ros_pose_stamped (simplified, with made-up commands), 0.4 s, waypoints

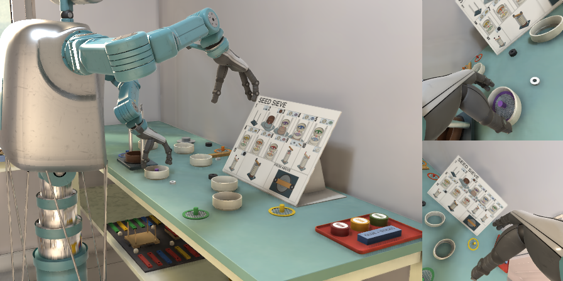R 410 -400 1099, 0 0 -100, 100 0 0, 96, tips 15 -12 123, 21 106 124, 4 106 125. L 363 50 814, 0 -1 -100, -99 -17 1, 89, tips 15 4 125, 24 -100 126, 6 -99 126. Base. Camera -297 -1557 1273, 47 86 -21, 88 -48 0
right_pose: {position: {x: 0.4097, y: -0.4003, z: 1.0991}, orientation: {x: -0.707, y: -0.707, z: 0.000, w: 0.000}}
right_gripper: {position: 0.0960}
right_thumb: {thumb_x: 0.0150, thumb_y: -0.0120, thumb_z: 0.1231}
right_index: {index_x: 0.0212, index_y: 0.1056, index_z: 0.1243}
right_middle: {middle_x: 0.0040, middle_y: 0.1063, middle_z: 0.1253}
left_pose: {position: {x: 0.3632, y: 0.0499, z: 0.8140}, orientation: {x: 0.764, y: -0.645, z: 0.000, w: 0.003}}
left_gripper: {position: 0.0886}
left_thumb: {thumb_x: 0.0151, thumb_y: 0.0044, thumb_z: 0.1247}
left_index: {index_x: 0.0242, index_y: -0.0998, index_z: 0.1257}
left_middle: {middle_x: 0.0063, middle_y: -0.0987, middle_z: 0.1256}
base: {forward: 0.0000, left: 0.0000, turn_left: 0.000}

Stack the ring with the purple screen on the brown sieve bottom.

left_pose: {position: {x: 0.3630, y: 0.0500, z: 0.7871}, orientation: {x: 0.764, y: -0.645, z: 0.000, w: 0.003}}
left_gripper: {position: 0.0960}
left_thumb: {thumb_x: 0.0152, thumb_y: 0.0125, thumb_z: 0.1229}
left_index: {index_x: 0.0242, index_y: -0.1059, index_z: 0.1245}
left_middle: {middle_x: 0.0062, middle_y: -0.1062, middle_z: 0.1249}
base: {forward: 0.0000, left: -0.0001, turn_left: 0.000}
